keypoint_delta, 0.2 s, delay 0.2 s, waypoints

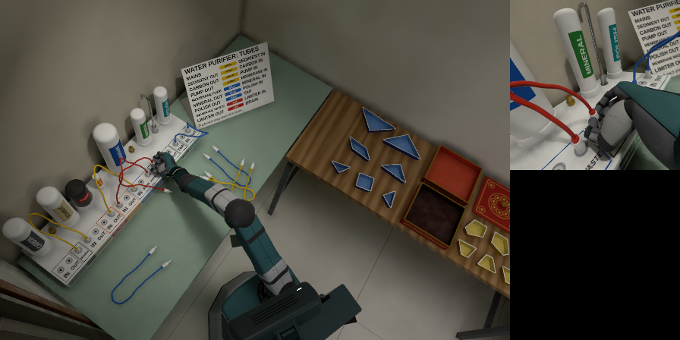R -270 1511 770, -83 56 8, 9 -1 100, 0, tips 18 35 106, 19 59 108, 5 32 87. Base. Camera 1580, 10 89 45, 99 -11 0

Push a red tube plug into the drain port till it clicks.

R500503499501501502501501502t502514492i503486491m500504506 B500500500
